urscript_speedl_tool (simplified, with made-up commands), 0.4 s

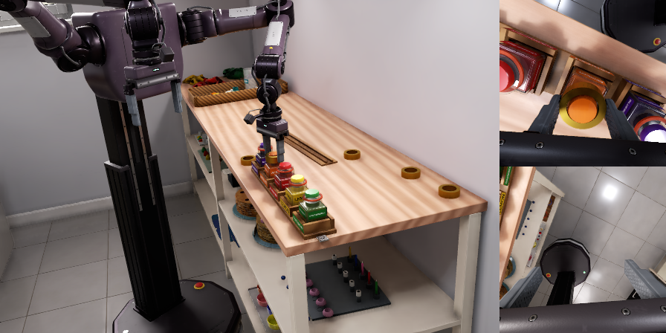R -247 279 1111, 0 100 0, -71 0 -71, 110. L 26 537 1447, 0 100 0, -55 0 83, 57. Base. Camera 639, -4 36 93, 100 10 0

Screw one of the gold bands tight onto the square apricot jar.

right: speedl(in_tool([0.000, 0.000, 0.000, 0.00, 0.00, 0.00]), a=5)
right: rq_move(0)
left: speedl(in_tool([0.002, -0.002, 0.001, 0.01, 0.01, 2.04]), a=5)
left: rq_move(146)
set_base([0.000, 0.000, 0.000])
